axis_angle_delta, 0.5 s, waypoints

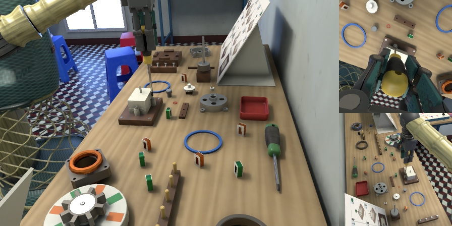R 603 -601 214, 0 0 -100, -26 -97 0, 30. Camera 562 -1341 423, 10 86 -51, 98 -16 -8

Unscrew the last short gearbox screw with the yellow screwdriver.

position: -0.1 0.3 -0.7; rotation: 0.00 0.00 1.00 43.9; gripper: 2.1
